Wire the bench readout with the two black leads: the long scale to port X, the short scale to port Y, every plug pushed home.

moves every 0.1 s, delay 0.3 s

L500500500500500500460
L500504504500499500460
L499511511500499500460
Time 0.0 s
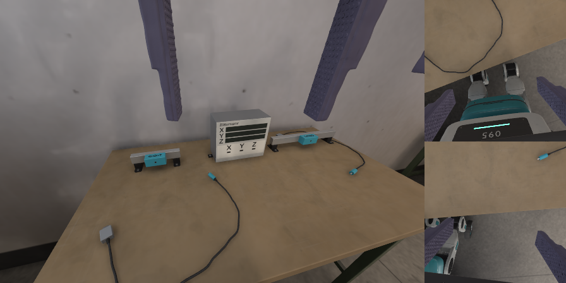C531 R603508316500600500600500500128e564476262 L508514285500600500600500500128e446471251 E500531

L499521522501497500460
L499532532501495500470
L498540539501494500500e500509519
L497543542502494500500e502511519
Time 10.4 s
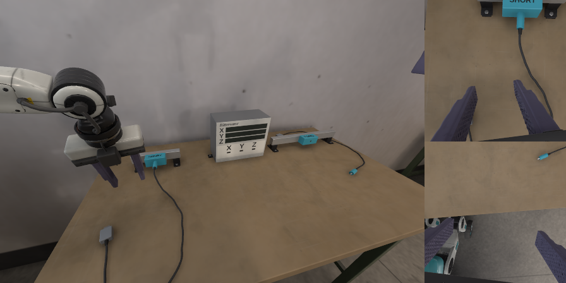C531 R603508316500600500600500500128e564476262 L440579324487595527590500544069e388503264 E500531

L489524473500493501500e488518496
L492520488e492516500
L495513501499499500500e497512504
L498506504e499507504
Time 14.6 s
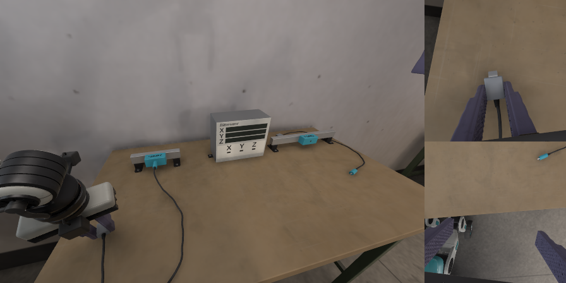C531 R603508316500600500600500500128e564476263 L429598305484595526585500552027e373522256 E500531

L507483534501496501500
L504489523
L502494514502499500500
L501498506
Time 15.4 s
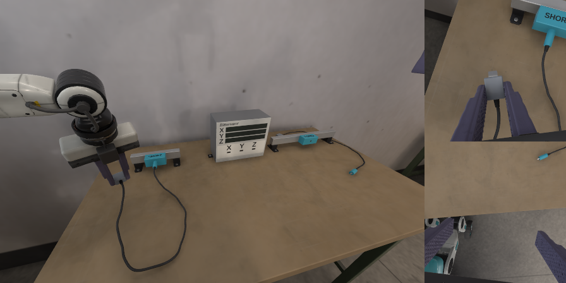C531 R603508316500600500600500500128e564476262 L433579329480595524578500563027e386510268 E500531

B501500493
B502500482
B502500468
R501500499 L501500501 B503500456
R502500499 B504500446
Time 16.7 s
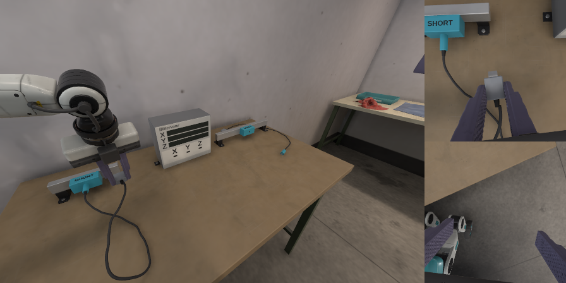C531 R603508316500600500600500500128e564476262 L434579329480595524578500563027e387510269 E500531

B503500457
R498500500 L499500500 B502500469
B501500482
R499499500 L498500499
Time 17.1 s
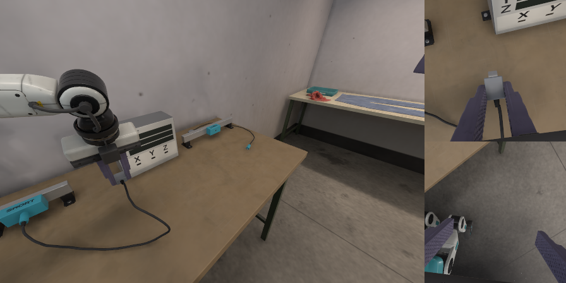C531 R603508316500600500600500500128e564476262 L434579329480595524578500563027e387510269 E500531

R499499501
R499500501
hold
hold
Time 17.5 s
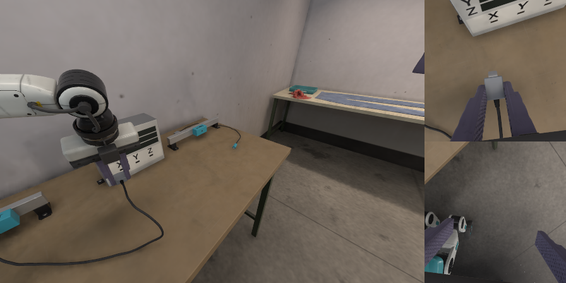C531 R603508316500600500600500500128e564476262 L434579329480595524578500563027e386510268 E500531

hold
L501503508
L503508518500499500500
L505514532500497500500
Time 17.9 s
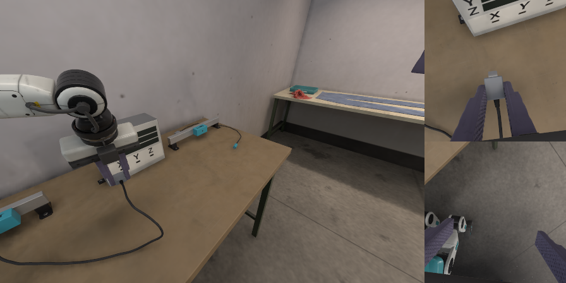C531 R603508316500600500600500500128e564476263 L434579329480595524578500563027e386511268 E500531

L505519544500495499500
L504523549500494499500
L502524548501494500500
L498522541502494500500
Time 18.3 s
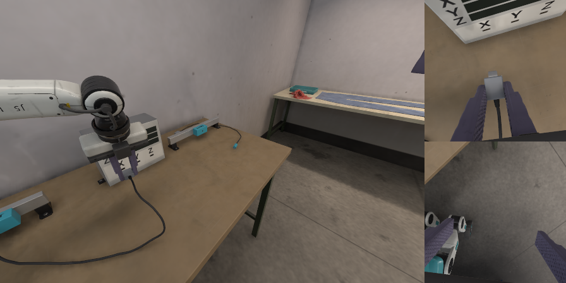C531 R603508316500600500600500500128e564476263 L435584339480595523576501565027e391512274 E500531

L494518531502495500500e517510514
L492512520502497500500
L493506510501498500500
L496502504
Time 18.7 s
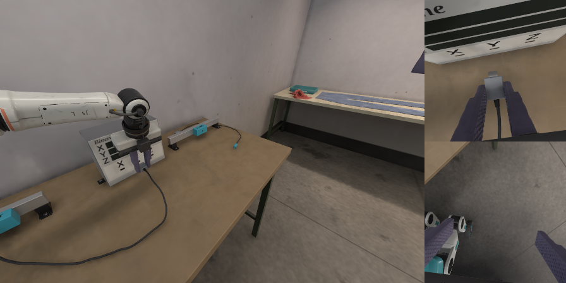C531 R603508316500600500600500500128e564476262 L435594358478595520569500572027e403518286 E500531

hold
L500500500
hold
hold
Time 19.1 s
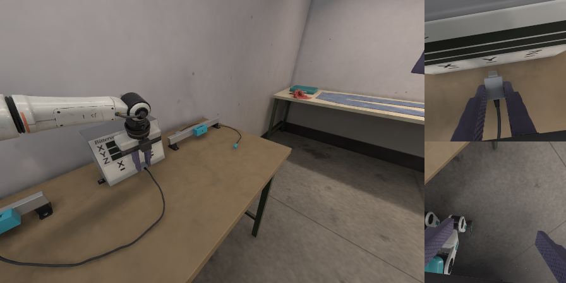C531 R603508316500600500600500500128e564476262 L433597363478595521567500574027e406521288 E500531

hold
hold
L499500499
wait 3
L499500501
L498500503
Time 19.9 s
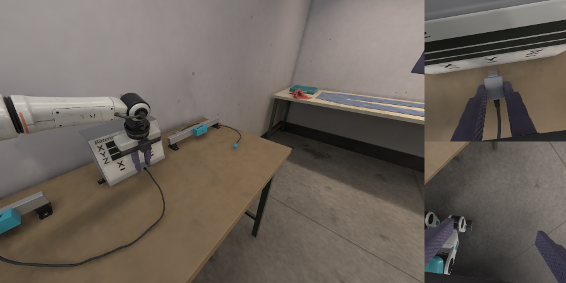C531 R603508316500600500600500500128e564476263 L433597362478595521567500574027e405521288 E500531

L497500504
L497499505500499501500
L497499505
L497500504
L496500503
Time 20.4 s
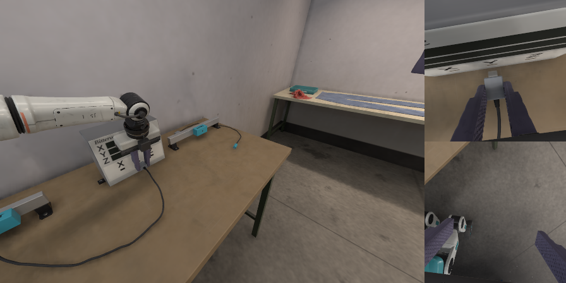C531 R603508316500600500600500500128e564476262 L432597363478595520567500574027e405521288 E500531

L496500503
L496499504
L495499504501500500500
L494500505
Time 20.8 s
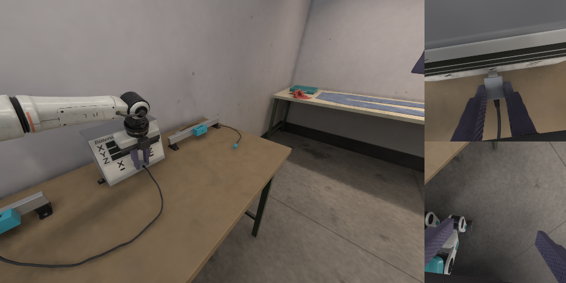C531 R603508316500600500600500500128e564476262 L430597365477595520567501575027e407521289 E500531

L493500507
L492500507
L491500508
L490500509
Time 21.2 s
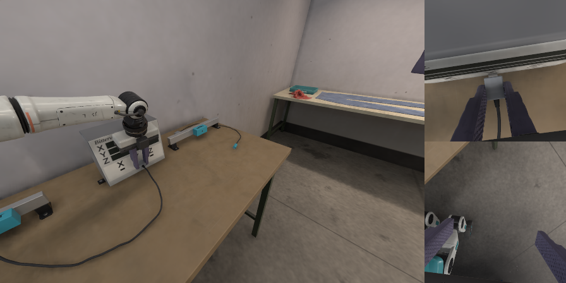C531 R603508316500600500600500500128e564476263 L429597366478595520567500574027e406522289 E500531

L491500508
hold
hold
L493500506
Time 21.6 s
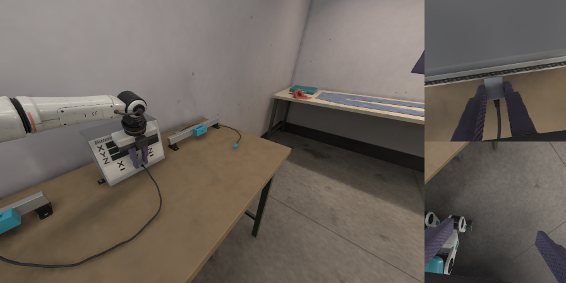C531 R603508316500600500600500500128e564476263 L428597367478596519567500575027e406523289 E500531

L497500503
L501500499
L502500498
hold
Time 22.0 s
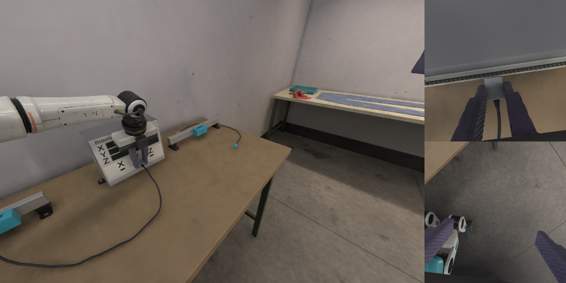C531 R603508316500600500600500500128e564476263 L428597367478596519567500575027e406523290 E500531

hold
L500499500500500500500
hold
hold
hold
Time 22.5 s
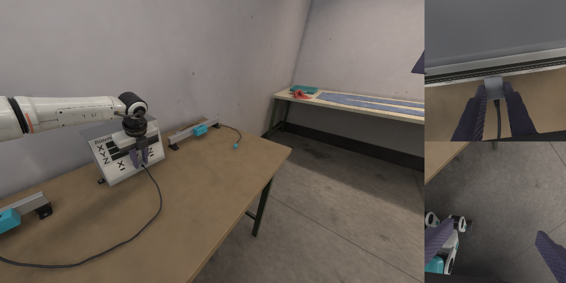C531 R603508316500600500600500500128e564476262 L429597367477595521567500575027e406522289 E500531

L501500499500500500519
hold
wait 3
L500499500
hold
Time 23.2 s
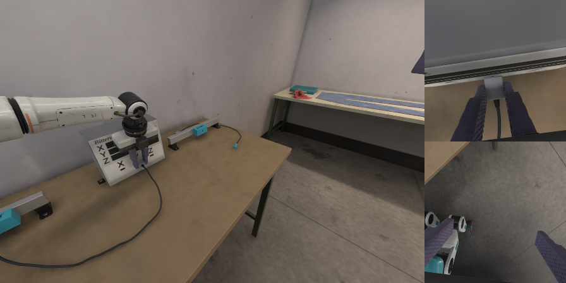C531 R603508316500600500600500500128e564476262 L429597367477595521567500575033e406522289 E500531

L502494498
L505486495499499500500
L508473489498497499500
L511462484498494498500
